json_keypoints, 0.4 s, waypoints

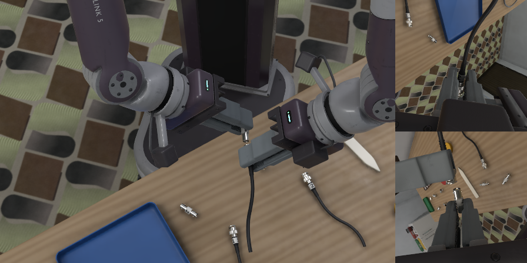R 401 159 227, -22 68 -69, 21 -66 -72, 10. L 455 191 227, 26 -68 -69, 22 -66 72, 13. Camera 844 258 1079, -43 -16 -89, -26 96 -5
{"right": {"points": [428.4, 77.1, 309.8, 398.3, 169.2, 237.4, 404.6, 149.3, 215.7]}, "left": {"points": [423.6, 271.7, 309.8, 458.3, 179.8, 238.9, 451.1, 201.4, 215.0]}}

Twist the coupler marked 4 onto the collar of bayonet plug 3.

{"right": {"points": [433.8, 82.2, 313.1, 404.9, 171.1, 237.2, 409.1, 157.6, 222.5]}, "left": {"points": [423.7, 271.9, 309.7, 457.0, 184.1, 234.2, 452.6, 197.4, 219.5]}}
